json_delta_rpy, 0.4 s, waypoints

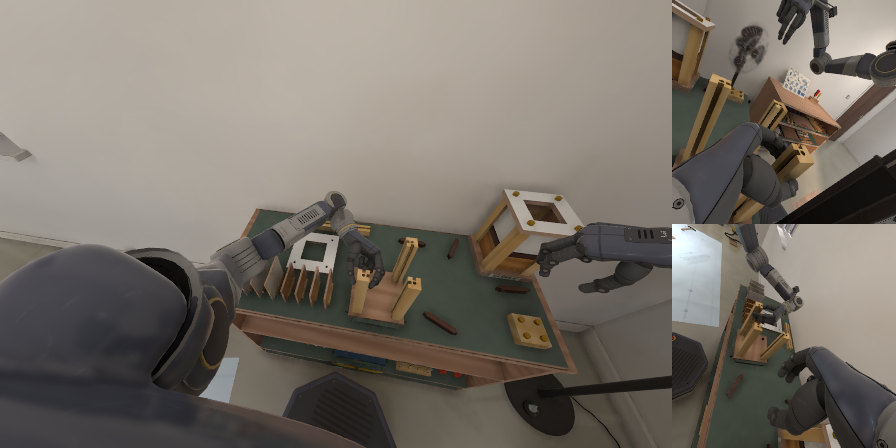R 443 -266 387, 0 0 -100, 23 97 0, 44, tips 15 17 124, 24 76 125, 6 76 125, -10 40 66, -21 39 59. L 367 77 223, -92 -23 -33, -25 97 2, 31, tips 14 -23 124, 23 -69 126, 6 -69 125, -10 -38 58, -22 -42 51. Base. Camera 104 31 753, 59 27 -76, 41 -91 0

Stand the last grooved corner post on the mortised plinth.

{"right": {"position": {"x": 0.2, "y": -0.1, "z": -0.1}, "thumb": {"thumb_x": 0.0, "thumb_y": 0.1, "thumb_z": 0.0}, "middle": {"middle_x": 0.0, "middle_y": 0.1, "middle_z": 0.0}, "ring": {"ring_x": 0.0, "ring_y": -0.1, "ring_z": -0.6}, "little": {"little_x": 0.2, "little_y": 0.0, "little_z": 0.1}}, "left": {"position": {"x": 0.4, "y": 0.1, "z": 41.1}, "grip": 0.46, "thumb": {"thumb_x": 0.0, "thumb_y": 6.0, "thumb_z": 0.0}, "index": {"index_x": 0.0, "index_y": -7.0, "index_z": 0.0}, "middle": {"middle_x": 0.0, "middle_y": -6.9, "middle_z": -0.1}, "ring": {"ring_x": 0.0, "ring_y": -1.0, "ring_z": 5.0}, "little": {"little_x": 1.1, "little_y": 3.1, "little_z": 5.4}}}
